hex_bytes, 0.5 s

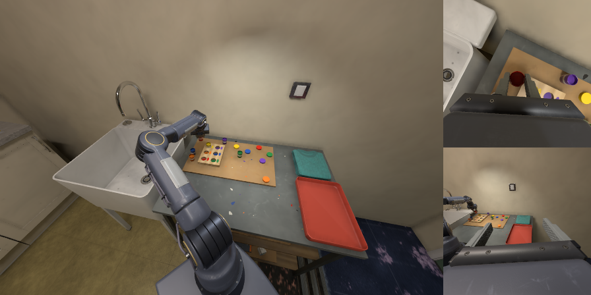R 463 281 -117, 1 10 99, 100 -5 -1, 110. L -138 602 761, -7 88 46, 99 0 16, 31. Base. Head 56 43. Camera 1506, 0 68 73, 100 0 0

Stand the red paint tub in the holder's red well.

7FF8007FB80080080000034681857B7FA80B81ABE9800800800800800
